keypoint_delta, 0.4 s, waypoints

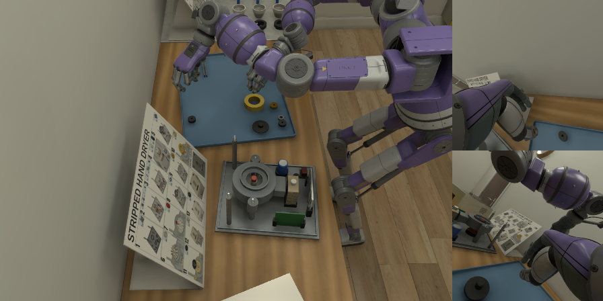R 86 896 990, -42 82 -38, -60 -57 -56, 12, tips 15 33 124, 23 60 126, 6 60 126, -10 41 66. L -128 821 938, 0 100 0, 73 0 69, 39, tips 15 -20 124, 24 -74 125, 6 -74 126, -10 -40 66. Base. Camera 1027, -1 78 63, 100 1 0

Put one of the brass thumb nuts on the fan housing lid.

R500500503502503502497497497i500500500m500500500r500500500 L500500504504500502497500496t500500500i500500500r500500500 B508459391
